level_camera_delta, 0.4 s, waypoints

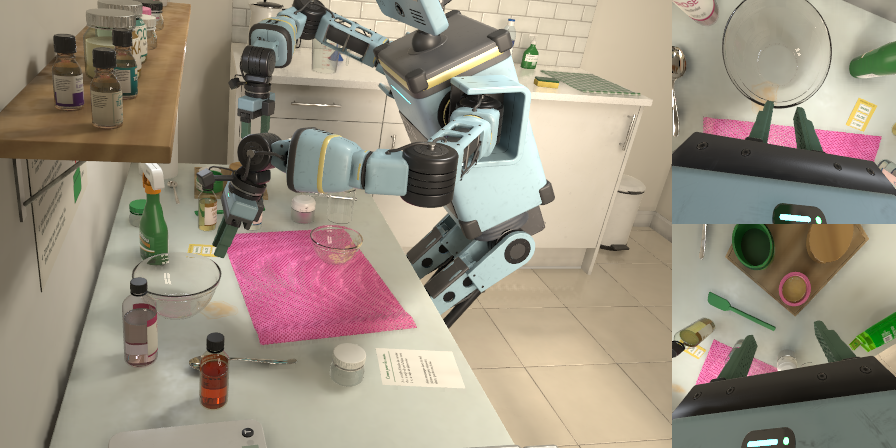R -158 542 1614, 1 100 1, 42 -1 91, 81. L -165 592 1099, -33 94 -8, -25 0 97, 30. Base. Camera 714, 5 43 90, 99 -10 0

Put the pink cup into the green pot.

R500499500500500500500 L500501499500500500500 B509468498
